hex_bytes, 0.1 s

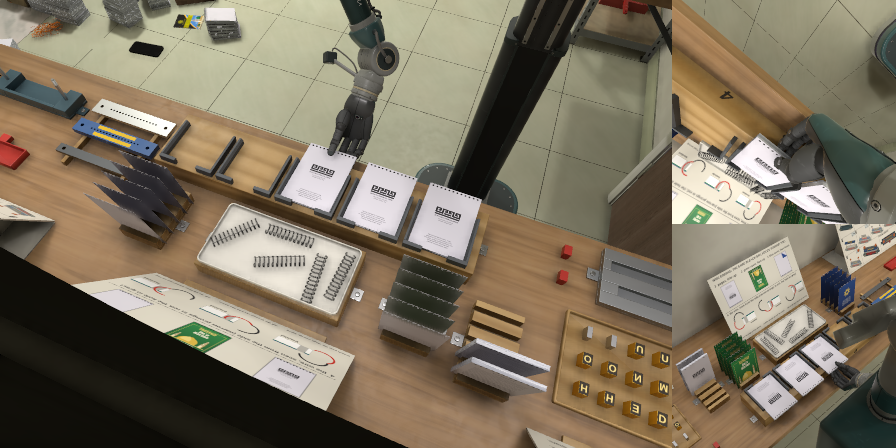R -4 756 606, -41 5 -91, -5 100 7, 1, tips 15 39 124, 22 56 126, 4 55 125, -12 53 122, -27 51 108. Base. Camera 817, 1 87 49, 100 -1 0

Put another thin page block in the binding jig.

800800800800800800FFF80B73786780B88B83F7FB83A81A80582380E800800800800800800
